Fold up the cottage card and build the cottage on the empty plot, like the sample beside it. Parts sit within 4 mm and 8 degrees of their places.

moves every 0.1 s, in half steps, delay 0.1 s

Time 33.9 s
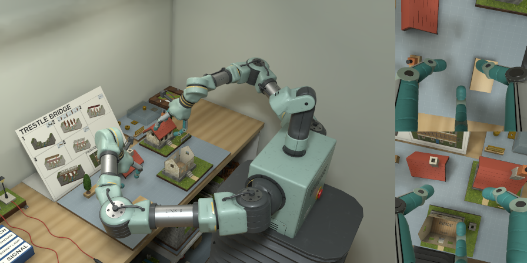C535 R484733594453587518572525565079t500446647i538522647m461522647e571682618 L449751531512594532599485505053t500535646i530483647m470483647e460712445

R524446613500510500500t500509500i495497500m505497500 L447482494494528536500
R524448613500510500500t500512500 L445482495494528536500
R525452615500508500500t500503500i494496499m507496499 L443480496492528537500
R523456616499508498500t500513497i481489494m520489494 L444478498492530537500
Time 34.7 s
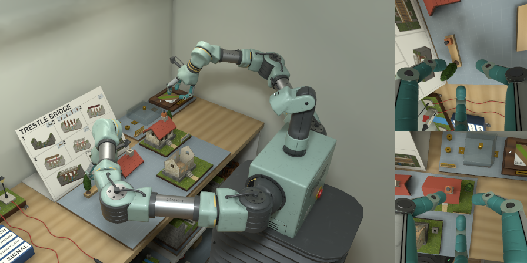C535 R491717635457588522579525556041t500468645i523513644m477513644e586678623 L428745530480595525591527470053t500535646i530483647m470483647e459700448

R508498567 L449490504493526535500
R504510544t500498500 L457498506495524531500
R501508519502502499500 L472502505496518525500e499496506
L483504504497512517500e501492502
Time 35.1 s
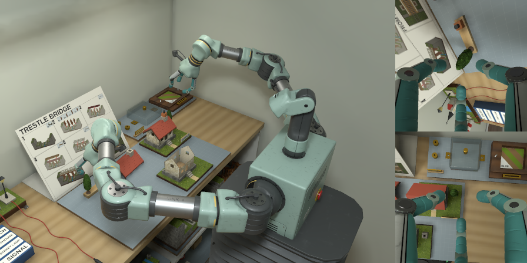C535 R492718648458588523581525554057t500463647i531518647m468519647e586679623 L418744531464590526577544454053t500535646i530483647m470483647e459699449

R502496499 L496504501499506508500e501494502
hold
hold
hold
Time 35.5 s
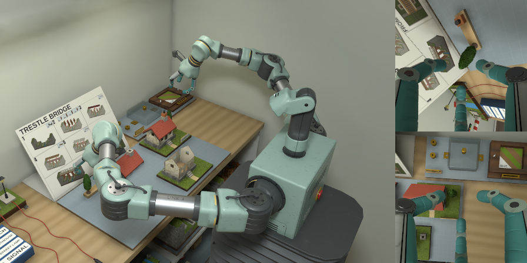C535 R492718648458588524581524553058t500463647i532518647m468519647e586679623 L417745532461588526574547452053t500535646i530483647m470483647e459698448

L502496499500500500500
hold
hold
R502498496
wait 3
L499512498t500496500i496503500m505503500
L496526501
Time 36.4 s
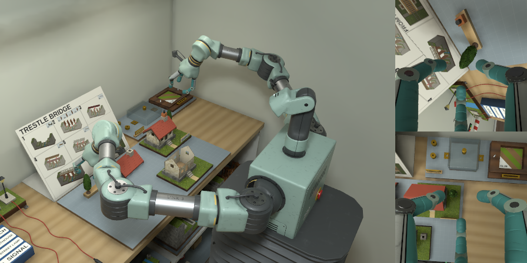C535 R492718648458588524581524553058t500463647i532518647m468519647e586679623 L417745532461588526574547451052t500534646i529483647m471483647e459698448

L491546501t500496500i496503500m505503499
L490554502501502502500t500496500i495502500m505503499
L490554502t500496500i495502500m505503500e499520513
L492542503t500496500i495502500e501514509
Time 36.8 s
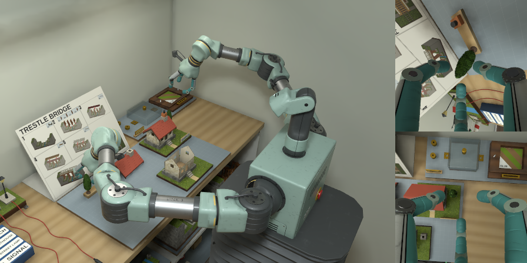C535 R492718648458588524581524553058t500463647i532518647m468519647e586679623 L415754533461588527573547451039t500528646i524486647m477487646e459703449

R502496496 L496522501t500496500i495503500m504502500
Lt500496500i496503500m505503500
Lt500496500i496503500m505503500
L502496499t500496500i495503500m504503500
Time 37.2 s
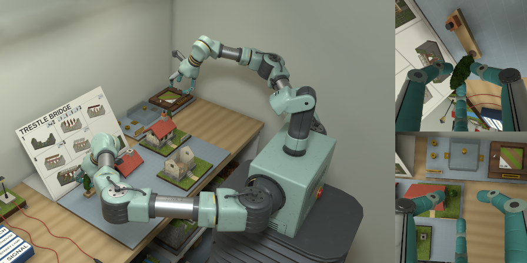C535 R492718648458588524581524553058t500463647i532518647m468519647e586678623 L414757533461588527573547451028t500524646i519489647m482490647e459703450

Lt500496500i495503500m505503500
Lt500496501i495503500m505503500
Lt500499500i498501499m502501499
Lt500497498i493504496m506503496
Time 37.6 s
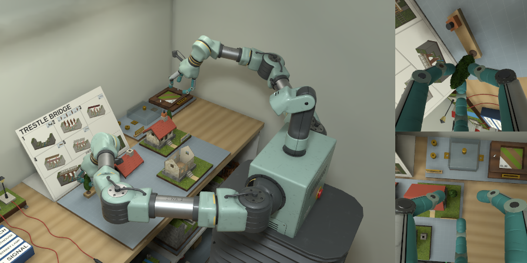C535 R492718648458588524581524553058t500463647i532518647m468519647e586678623 L414757533461588527573547451023t500521647i517491648m484491648e459703450

Lt500494496i490505494m510505494
L502496499m509505495
L502482499i492504496m509504496
L504468499
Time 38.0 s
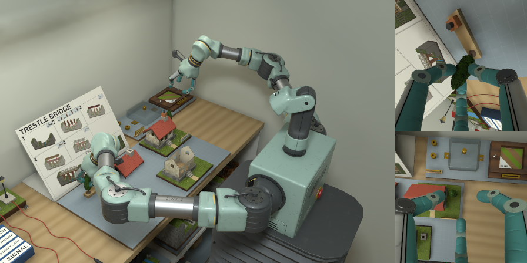C535 R492718648458588524581524553058t500463647i532518647m468519647e586678623 L414757533461588527573547451021t500521646i516491646m485492646e459703450

L517454507
L535448519
L563442537
L585438550
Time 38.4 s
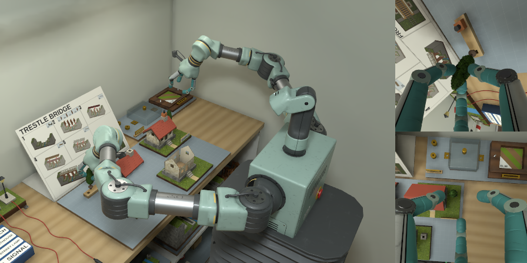C535 R492718648458588524581524553058t500463647i532518647m468519647e586678623 L419749536461588527573547451021t500521646i516491646m485492646e459697451

L601440561
L607442564
L609446568e516464574
L609450568e519468579
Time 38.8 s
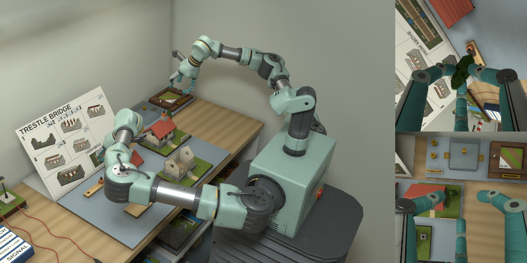C535 R492718648458588524581524553058t500463647i532518647m468519647e586678623 L434740546461588527573547451021t500521646i516491646m485492646e460691458

L612456568
L613458567
L614460569500500500500
L614464569
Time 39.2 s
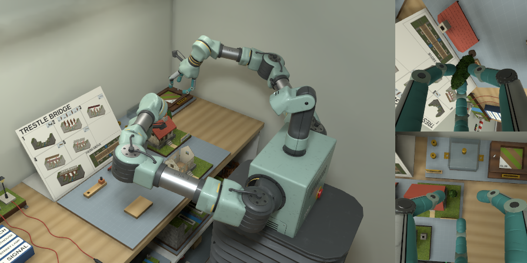C535 R492718648458588524581524553058t500463647i532518647m468519647e586678623 L454732559461588527573547451021t500521646i516491646m485492646e464685471

L614470569e547476594
L614476569e551482594
L614484569e557488594
L614490569e562492595
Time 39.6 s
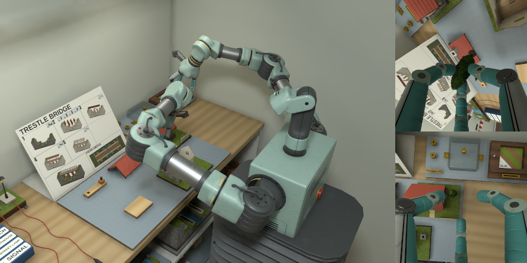C535 R492718648458588524581524553058t500463647i532518647m468519647e586678623 L476727573461588526573547451021t500521646i516491646m485492646e475678491

L614504569e567502595
L613516567e571512594
L607540564e569528588
L596560557e564546580
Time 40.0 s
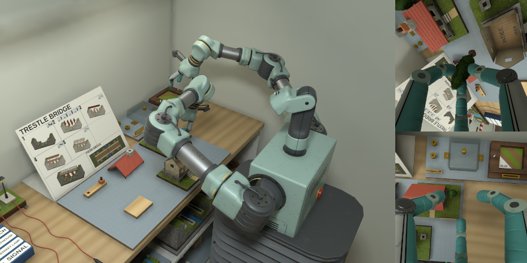C535 R492718648458588524581524553058t500463647i532518647m468519647e586678623 L496730586461588526573547451021t500521646i516491646m485492646e487678508

L574580543
L551586527
L526578513
L512558504
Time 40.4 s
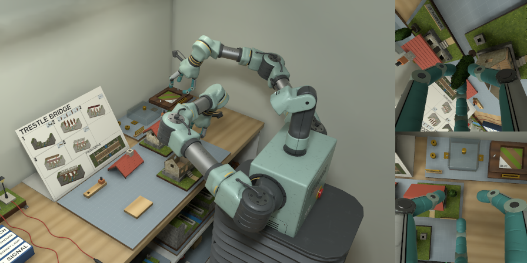C535 R492718648458588524581524553058t500463647i532518647m468519647e586678623 L506743592461588526573547451021t500521646i516491646m485492646e493686516

L504532499
hold
hold
hold
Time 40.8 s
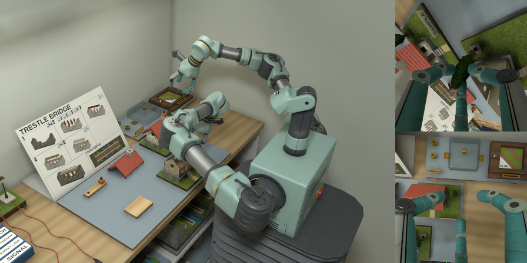C535 R492718648458588524581524553058t500463647i532518647m468519647e586678623 L507749593461588526573547451021t500521646i516491646m485492646e494691517

hold
hold
L499496496
L498496494
L498496494
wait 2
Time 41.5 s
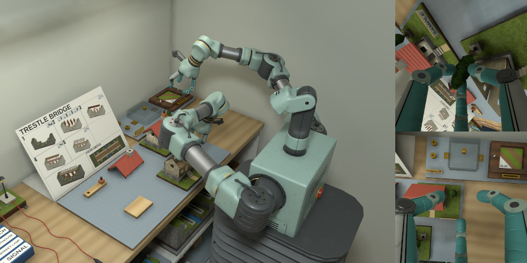C535 R492718648458588524581524553058t500463647i532518647m468519647e586678623 L507749592461588526573547451021t500521646i516491646m485492646e493691517

hold
L496502498498500497500
L494506499496500491500
L494512499495500489500
L497516500
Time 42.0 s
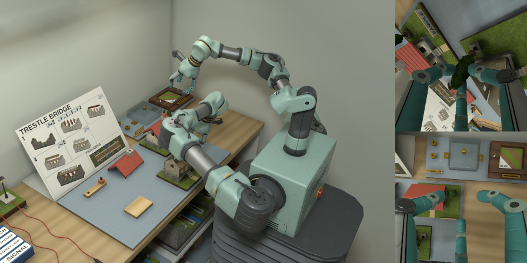C535 R492718648458588524581524553058t500463647i532518647m468519647e586678623 L507750592463589525574545450021t500521646i516491646m485492646e493691517

L500520497
L502520496
L502512496
L500504497
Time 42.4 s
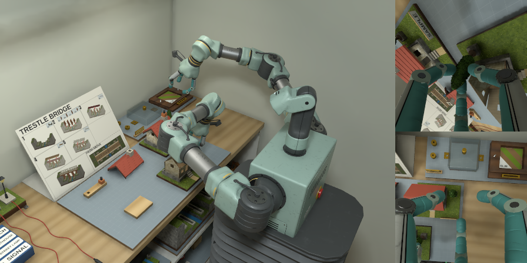C535 R492718648458588524581524553058t500463647i532518647m468519647e586678623 L506754593465591524576542450021t500521646i516491646m485492646e493695517

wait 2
Lt500497499i496502498m504501498
L500496497t500501500i499500500m501500500
L500494497t500502500i501499500m499499500
L502490496t500503500i502499500m498499500
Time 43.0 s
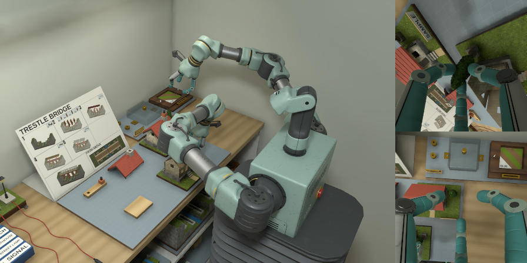C535 R492718648458588524581524553058t500463647i532518647m468519647e586678623 L506754593465591524575542450024t500522646i517491647m484491647e493695517

L504478495t500504500i503498500m497498500
L505464494t500508500i508495500m491495500
L504442492500498500500t500510500i511493500m488493500e504470499
R501498494 L500428486499496498500e501462494
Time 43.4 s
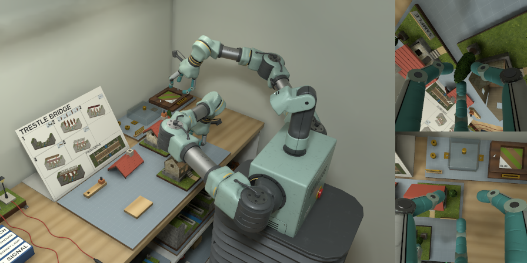C535 R492718648458588524581524553058t500463647i532518647m468519647e586678623 L507751592465591524576542450035t500528646i522488647m479489647e493693517

R493502483 L471430469499488496500m494496500e480464475
R483508468 L438444451500482490500e455472453
R465516444 L409468434502476489500e436490437
R451526424 L396482429501474487500t500500501e433500430
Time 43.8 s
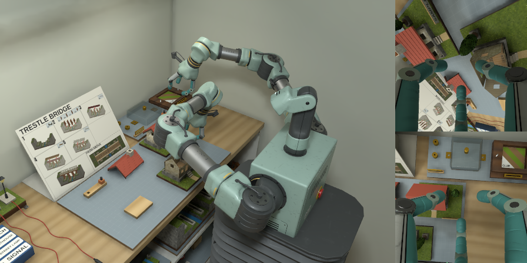C535 R491719645458588524581524553058t500463647i532518647m468519647e585679623 L501740587467592521580539456051t500534646i529483647m471484647e490686513

R440534405 L392496427501472487500e435512428
R436538396 L392500427501472487500e439518428
R436540391 L392504427501472487500
R434542390 L392508427499472488500
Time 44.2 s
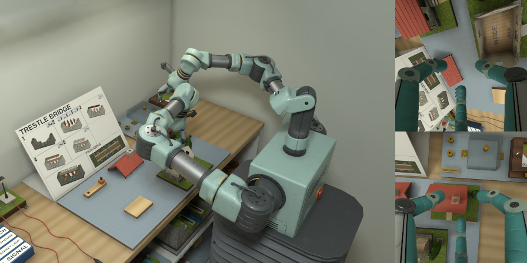C535 R480725629459588524581524553058t500463647i532518647m468519647e576680620 L482739574471594517590533470051t500534647i529483647m471484647e477686499

R433544391 L392512427499472488500
R430544390 L393514428502474489500
R431546392 L393518428502474489500
R432548394 L393520428501472487500e470532440
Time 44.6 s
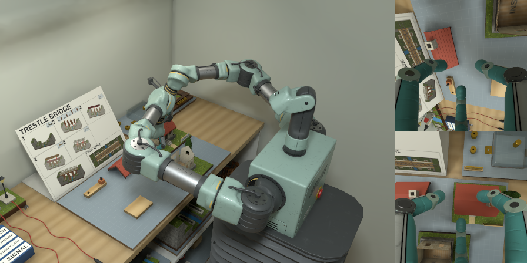C535 R466735608459588524581524553058t500463647i532518647m468519647e559683612 L460742560476596513596525487051t500534647i529483647m471484647e467690483

R433552395 L393522428499472488500
R433554398 L393522428501472487500
R437554407 L394526430502474489500
R445552419500498500500 L396530432502474489500
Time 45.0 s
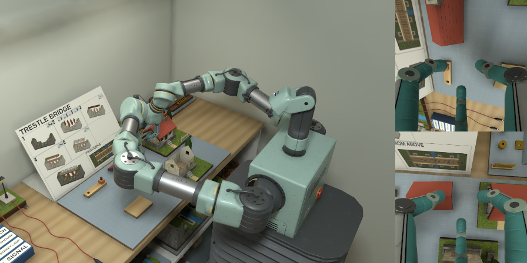C535 R456743592459588524581524553058t500463647i532518647m468519647e548687604 L444746549482598509598518502051t500534647i529483647m471484647e464694475

R461546444 L406534439500476490500
R474538467 L419536447500478490500
R489524488 L443532464500482493500
L465528478499488496500
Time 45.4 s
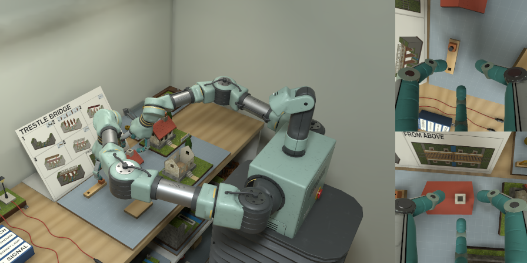C535 R448752582459588524581523554058t500463647i532518647m468519647e539692595 L427752539487599508598511516051t500534647i529483647m471484647e462697469

L486518490
R504496499 L497506495500498500500
hold
hold
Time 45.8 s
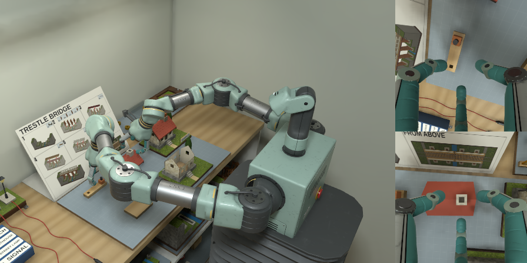C535 R448753582459588523581524554058t500463647i532518647m468519647e538694595 L423756537489599507597510520051t500534647i529483647m471484647e462700469

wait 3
R504498502 L506496501
L507496503
hold
hold
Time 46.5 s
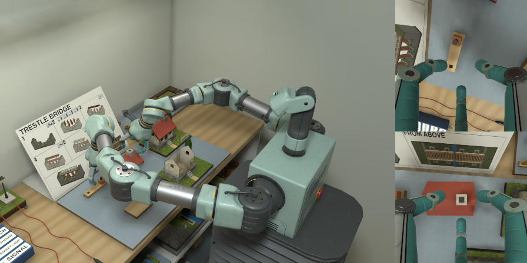C535 R448753582459588523581524554058t500463647i532518647m468519647e538694595 L424756537489599507597510521051t500534647i529483647m471484647e462700469

hold
R500516503t500502500i498499500m502499500 L503498500
R496536505499502498500t500505500i495497500m505497500
R493552507
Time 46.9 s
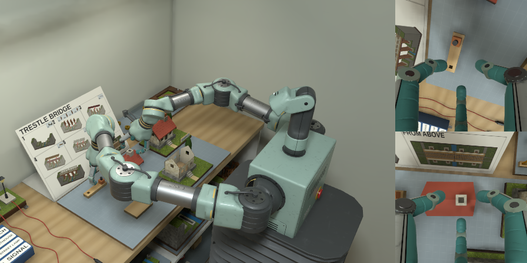C535 R448754582459588523581524554056t500464647i531518647m469518647e538694595 L424756537488599507597510520051t500534647i529483647m471484647e462700469

R493548507t500505500i495497500m505497500
R495532506t500505500i495497500m505497500
Rt500505500i495497500m505497500
R503500500t500505500i495497500m505497500
